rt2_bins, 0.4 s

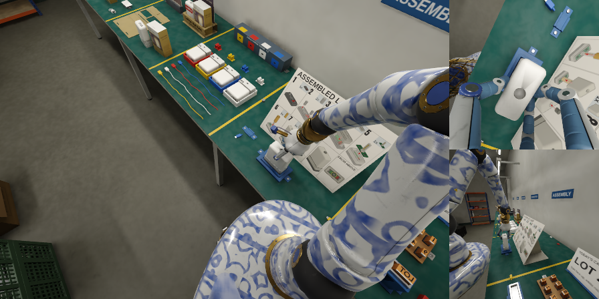R 411 136 115, 4 23 -97, 91 -41 -6, 33, tips 0 -34 146, 9 17 140, -9 17 140. Base. Camera -3 180 788, 43 21 -88, 44 -90 0

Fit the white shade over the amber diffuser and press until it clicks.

0 128 128 123 128 128 128 226 128 128 129 129 129 131 127 130 132 128 128 128
